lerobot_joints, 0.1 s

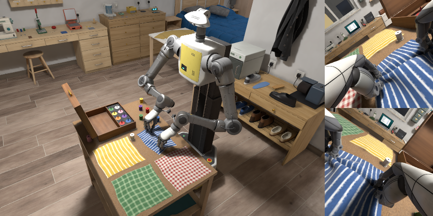R joints 34 18 -81 110 -3 -93 95, 465 52 15, 3 7 -100, 100 -4 2, 0, tips 18 48 130, 28 58 135, 6 61 134, -11 56 131. L joints -4 31 -33 125 2 -70 43, 472 223 14, 3 -7 -100, -100 4 -3, 0, tips 19 -50 129, 24 -63 135, 7 -67 133, -11 -62 131. Torso joints 778. Base. Camera 1045 1047 1054, -45 -67 -59, -84 54 2
{"right_j1.pos": 34.2, "right_j2.pos": 18.1, "right_j3.pos": -81.3, "right_j4.pos": 109.8, "right_j5.pos": -3.4, "right_j6.pos": -93.0, "right_j7.pos": 95.1, "right_grip.pos": 0, "right_thumb_x.pos": 18.4, "right_thumb_y.pos": 47.6, "right_thumb_z.pos": 130.2, "right_index_x.pos": 28.4, "right_index_y.pos": 57.5, "right_index_z.pos": 134.9, "right_middle_x.pos": 6.0, "right_middle_y.pos": 60.7, "right_middle_z.pos": 133.9, "right_ring_x.pos": -11.3, "right_ring_y.pos": 56.0, "right_ring_z.pos": 131.2, "left_j1.pos": -3.8, "left_j2.pos": 31.3, "left_j3.pos": -32.8, "left_j4.pos": 124.5, "left_j5.pos": 1.7, "left_j6.pos": -70.1, "left_j7.pos": 43.4, "left_grip.pos": 0, "left_thumb_x.pos": 18.8, "left_thumb_y.pos": -49.6, "left_thumb_z.pos": 129.4, "left_index_x.pos": 24.3, "left_index_y.pos": -62.8, "left_index_z.pos": 134.6, "left_middle_x.pos": 6.7, "left_middle_y.pos": -67.1, "left_middle_z.pos": 133.3, "left_ring_x.pos": -11.0, "left_ring_y.pos": -62.1, "left_ring_z.pos": 131.1, "t1.pos": 778.3, "forward.pos": 0.0, "left.pos": 0.0, "turn_left.pos": 0.0}

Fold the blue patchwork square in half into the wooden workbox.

{"right_j1.pos": 34.1, "right_j2.pos": 18.1, "right_j3.pos": -81.4, "right_j4.pos": 109.5, "right_j5.pos": -3.3, "right_j6.pos": -92.8, "right_j7.pos": 95.0, "right_grip.pos": 0, "right_thumb_x.pos": 20.4, "right_thumb_y.pos": 68.7, "right_thumb_z.pos": 120.0, "right_index_x.pos": 21.4, "right_index_y.pos": 38.5, "right_index_z.pos": 126.9, "right_middle_x.pos": 5.9, "right_middle_y.pos": 53.0, "right_middle_z.pos": 130.6, "right_ring_x.pos": -11.3, "right_ring_y.pos": 54.7, "right_ring_z.pos": 131.2, "left_j1.pos": -3.9, "left_j2.pos": 31.2, "left_j3.pos": -32.9, "left_j4.pos": 124.1, "left_j5.pos": 1.8, "left_j6.pos": -70.0, "left_j7.pos": 43.4, "left_grip.pos": 0, "left_thumb_x.pos": 19.8, "left_thumb_y.pos": -67.6, "left_thumb_z.pos": 120.5, "left_index_x.pos": 22.3, "left_index_y.pos": -44.8, "left_index_z.pos": 127.6, "left_middle_x.pos": 6.5, "left_middle_y.pos": -60.9, "left_middle_z.pos": 131.3, "left_ring_x.pos": -11.0, "left_ring_y.pos": -61.2, "left_ring_z.pos": 131.1, "t1.pos": 777.7, "forward.pos": 0.0, "left.pos": 0.1, "turn_left.pos": 0.0}
